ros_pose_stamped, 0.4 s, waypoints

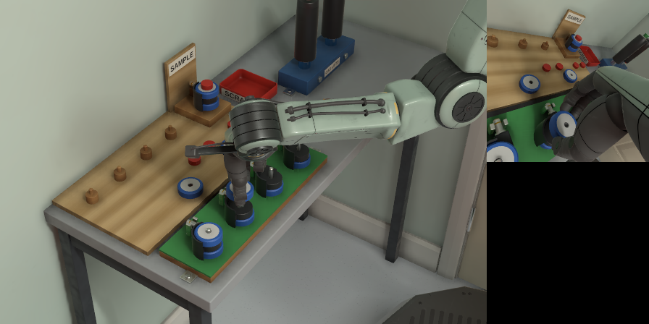R 523 182 100, 1 0 -100, 32 -95 0, 41, tips 20 25 148, 31 85 150, 9 86 150, -13 50 69. Base. Camera 195 1219 1071, 23 -73 -64, -96 -29 0
pose: {position: {x: 0.5232, y: 0.1819, z: 0.0995}, orientation: {x: 0.987, y: 0.161, z: 0.005, w: 0.001}}
gripper: {position: 0.0413}
thumb: {thumb_x: 0.0197, thumb_y: 0.0251, thumb_z: 0.1482}
index: {index_x: 0.0311, index_y: 0.0847, index_z: 0.1498}
middle: {middle_x: 0.0085, middle_y: 0.0863, middle_z: 0.1497}
ring: {ring_x: -0.0134, ring_y: 0.0503, ring_z: 0.0688}
base: {forward: 0.0000, left: 0.0000, turn_left: 0.000}

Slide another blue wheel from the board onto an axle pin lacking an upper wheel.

pose: {position: {x: 0.5216, y: 0.1809, z: 0.0978}, orientation: {x: 0.987, y: 0.158, z: 0.001, w: 0.001}}
gripper: {position: 0.0263}
thumb: {thumb_x: 0.0214, thumb_y: 0.0423, thumb_z: 0.1446}
index: {index_x: 0.0299, index_y: 0.0755, index_z: 0.1477}
middle: {middle_x: 0.0082, middle_y: 0.0768, middle_z: 0.1472}
ring: {ring_x: -0.0134, ring_y: 0.0513, ring_z: 0.0668}
base: {forward: 0.0000, left: 0.0000, turn_left: 0.001}
